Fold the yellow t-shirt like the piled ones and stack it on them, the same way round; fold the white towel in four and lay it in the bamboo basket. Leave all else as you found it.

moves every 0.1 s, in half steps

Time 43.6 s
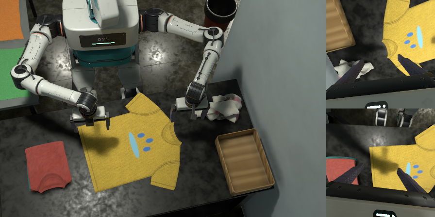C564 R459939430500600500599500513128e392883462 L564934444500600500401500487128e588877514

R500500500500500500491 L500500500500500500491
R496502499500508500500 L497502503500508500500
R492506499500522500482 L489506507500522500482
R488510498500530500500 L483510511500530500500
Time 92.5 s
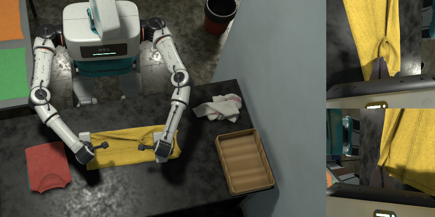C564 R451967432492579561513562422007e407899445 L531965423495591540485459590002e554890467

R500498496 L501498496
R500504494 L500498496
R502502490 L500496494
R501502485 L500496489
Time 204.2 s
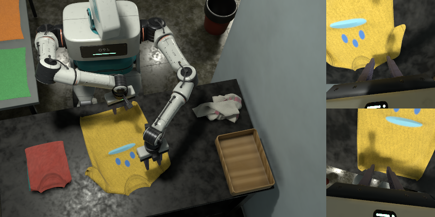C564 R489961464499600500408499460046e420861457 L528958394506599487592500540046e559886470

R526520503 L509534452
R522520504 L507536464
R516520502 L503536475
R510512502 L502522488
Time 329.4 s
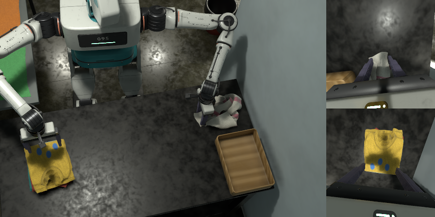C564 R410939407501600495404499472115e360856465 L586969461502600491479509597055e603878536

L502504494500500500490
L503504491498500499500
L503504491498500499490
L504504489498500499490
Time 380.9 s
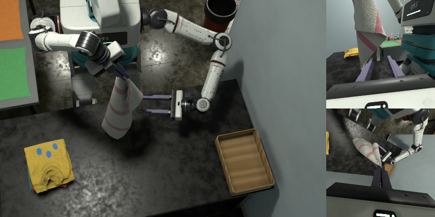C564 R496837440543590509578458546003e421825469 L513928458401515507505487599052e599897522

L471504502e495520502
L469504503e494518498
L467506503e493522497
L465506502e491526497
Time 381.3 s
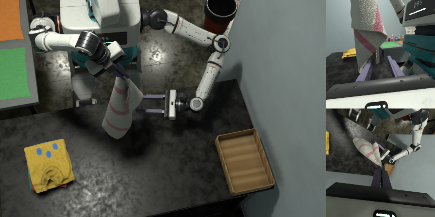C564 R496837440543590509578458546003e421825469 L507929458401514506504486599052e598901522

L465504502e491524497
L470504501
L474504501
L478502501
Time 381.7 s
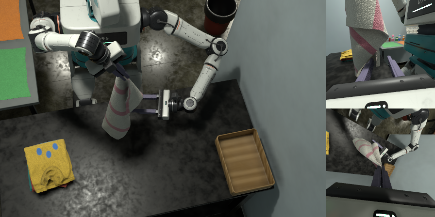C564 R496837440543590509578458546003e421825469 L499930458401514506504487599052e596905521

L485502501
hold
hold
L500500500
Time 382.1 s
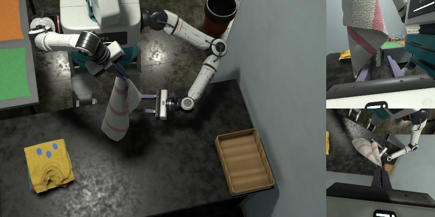C564 R496837440543590509578458546003e421825469 L497931459401514506504486599052e596906521

hold
hold
hold
hold
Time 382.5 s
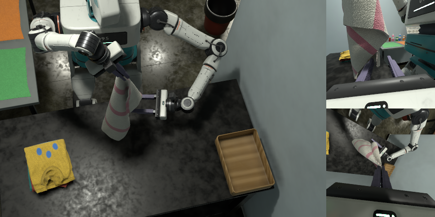C564 R496837440543590509578458546003e421825469 L497931459401514506504487599052e596906521

hold
hold
hold
hold
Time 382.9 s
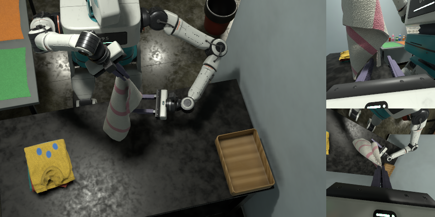C564 R496837440543590509578458546003e421825469 L497931459401514506504487599052e596906521

hold
hold
hold
hold
hold
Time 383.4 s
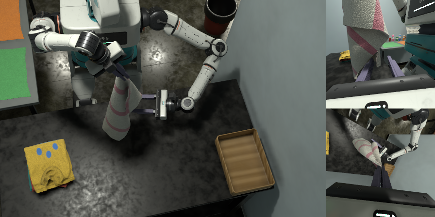C564 R496837440543590509578458546003e421825469 L497931459401514506504487599052e596906521

hold
hold
hold
hold
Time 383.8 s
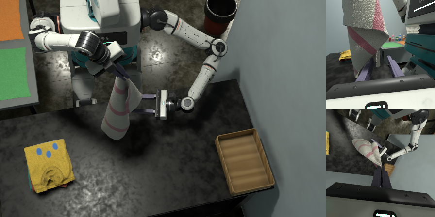C564 R496837440543590509578458546003e421825469 L497931459401514506504487599052e596906521

hold
hold
hold
hold
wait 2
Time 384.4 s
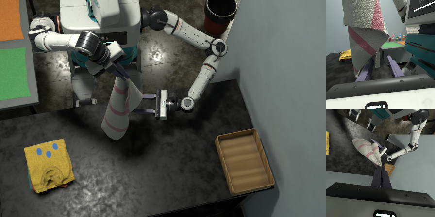C564 R496837440543590509578458546003e421825469 L497931459401514506504487599052e596906521

hold
hold
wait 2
L494502498500500500495
L489504496500500500477
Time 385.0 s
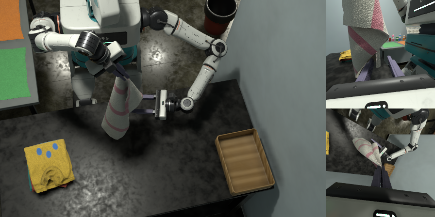C564 R496837440543590509578458546003e421825469 L496931458401514506504487599052e596906520

L488504493
L491504495
L495502496
hold
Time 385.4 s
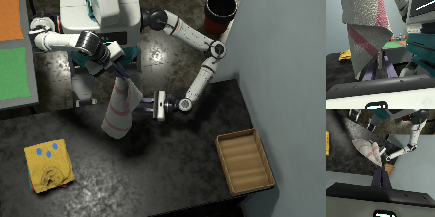C564 R496837440543590509578458546003e421825469 L494931457401514506504487599029e595908519

hold
L500500500500500500482
hold
hold
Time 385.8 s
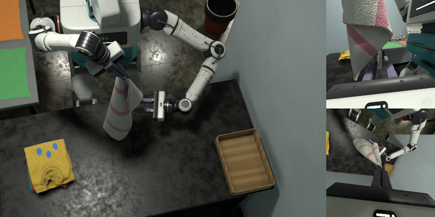C564 R496837440543590509578458546003e421825469 L494932457401514506504487599027e595908519

hold
hold
hold
hold
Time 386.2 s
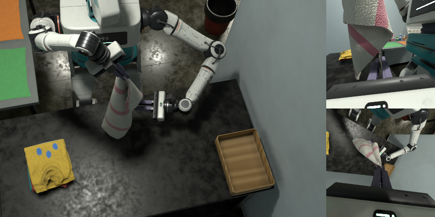C564 R496837440543590509578458546003e421825469 L494932457401514506504487599011e595908519

hold
hold
hold
hold
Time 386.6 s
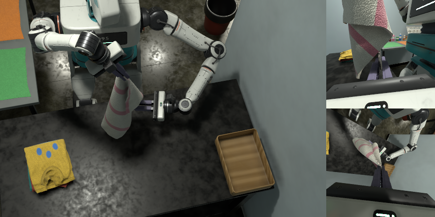C564 R496837440543590509578458546003e421825469 L494932457401514506504487599011e595908519

hold
hold
hold
hold
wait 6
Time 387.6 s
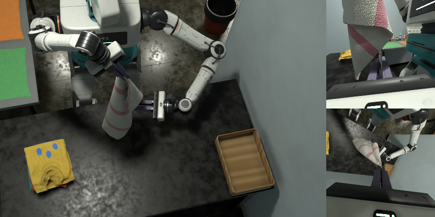C564 R496837440543590509578458546003e421825469 L494932457401514506504487599011e595908519

hold
hold
hold
hold
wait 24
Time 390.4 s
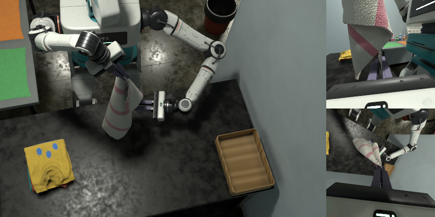C564 R496837440543590509578458546003e421825469 L494932457401514506504487599011e595908519

hold
L499500502500500500495
L499500502500500500495
L500500500500500500495
hold
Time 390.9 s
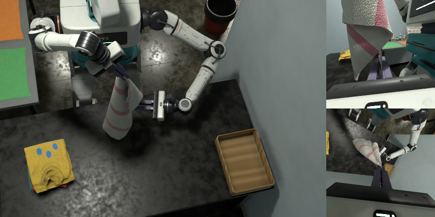C564 R496837440543590509578458546003e421825469 L494932457401514506504487599011e595908519

hold
hold
hold
hold
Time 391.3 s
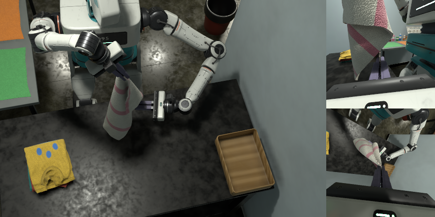C564 R496837440543590509578458546003e421825469 L494932457401514506504486599004e595908519

hold
hold
hold
hold
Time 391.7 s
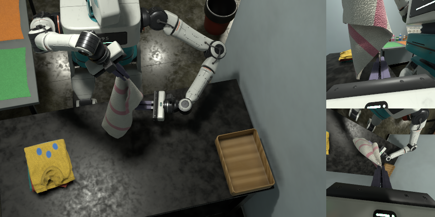C564 R496837440543590509578458546003e421825469 L494931457401514506504487599004e595908519

hold
hold
hold
hold
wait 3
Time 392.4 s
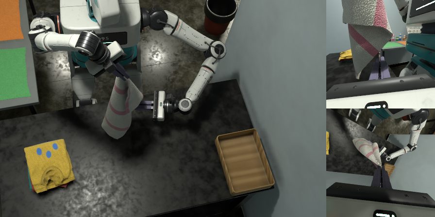C564 R496837440543590509578458546003e421825469 L494932457401514506504487599004e595908519

hold
hold
hold
hold
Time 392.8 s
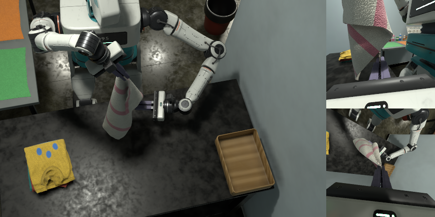C564 R496837440543590509578458546003e421825469 L494932457401514506504487599004e595908519

hold
hold
hold
hold
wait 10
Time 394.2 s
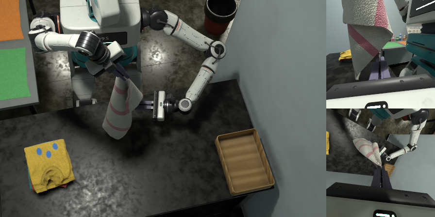C564 R496837440543590509578458546003e421825469 L494932457401514506504487599004e595908519

hold
hold
hold
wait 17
R494502500502506501500 L511496500500500496500
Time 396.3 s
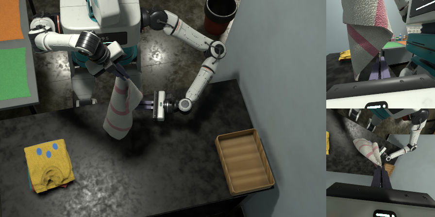C564 R496837440543590509579458545003e421825469 L494931457401514506504486599004e595908519

R486506497504512501500 L522494499499498491500
R481506495502516501500 L528494500498498489500
R481506495502518501500 L530494500497498486500
R480506497504518501500e465494502 L530492500497498486500
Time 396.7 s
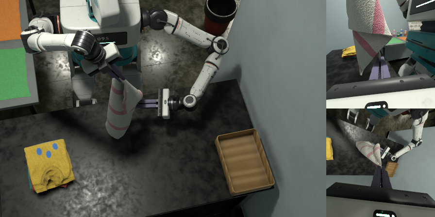C564 R493839440543590505584458536003e414825467 L500930457403523504501488599004e597903522

R480506497504520500500 L532494501499498485500
R478506496504522501500 L534492500497498484500
R477506494506524502500 L535490498497498484500
R477508494506524502500 L537490499498498482500
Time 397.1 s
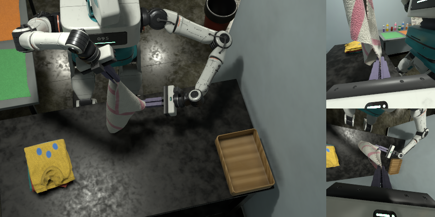C564 R488840439543590501588458520003e406824468 L507928457406534502498490599004e600897525

R476510495504524501500 L539490499496498482500
R475512497504526501500 L539488499496498482500
R476514495506528502500 L539486499499498480500
R474516495505528504500 L539484498497496480500
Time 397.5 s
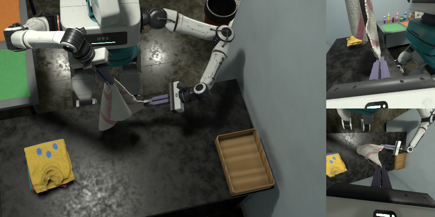C564 R483843438541591496591459501003e399824468 L516926457412548499495492600004e602891528

R476516495505528504500 L539482498497498480500
R476516495506528502500 L539482498497498480500
R476520495506528502500 L539480498497496480500
R476522495506530502500 L539478498498496478500
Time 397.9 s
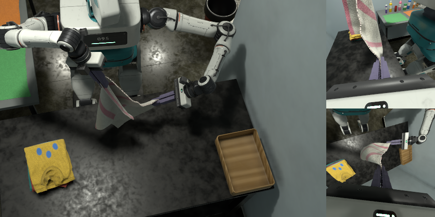C564 R477848436538592490589461477003e393824469 L526921456422563495491496600004e603887530

R477522498506530502500 L537476497498498478500
R479524499506530502500e475494514 L538476495495498479500
R480524497506530502500 L536474494495498479500
R479526499505530504500 L536472496498496478500
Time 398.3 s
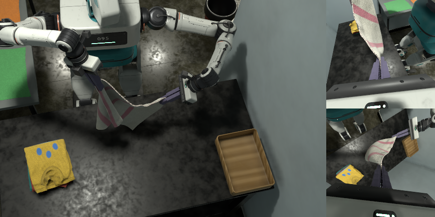C564 R473852436534593486583463458003e388823472 L533916455432573492489501599004e603884530

R482528497505530504500 L534472495498496478500
R484528498506530502500 L532472495498498478500
R485528499504530501500 L532472495498498478500e499484480
R485530499504530501500 L533470493496496477500
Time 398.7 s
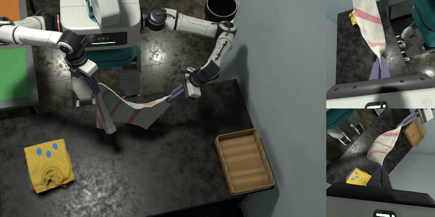C564 R469859435528594482571467439003e385823473 L541910454446583489487504599004e602882526

R485530499506528502500 L530468494495496479500
R487530500506528502500 L526468493497498480500
R491530501506528502500 L524468492497498480500
R491530501506528502500 L524470494497496480500
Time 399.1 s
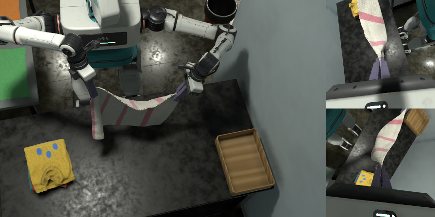C564 R466866435523595480557470423003e383823474 L547902453460591486486510599004e601879521

R493530502504528501500e501492509 L524470494497496480500
R494530500504526501500e504490508 L520470492497498480500
R496530500504524501500 L518470492498498482500
R497530501504524501500 L517470494498498482500
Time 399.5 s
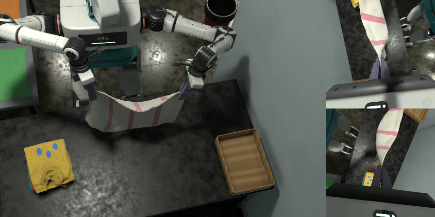C564 R465874435517596479539474412003e384821476 L552895451476596483485514598004e600876515

R497528501504524501500 L515472493498498482500e493470485
R497526503504522501500 L514472492497498484500e495466492
R497526501504522501500 L513472494497498486500e493468491
R499524502504520501500 L511476493497498486500e493478489
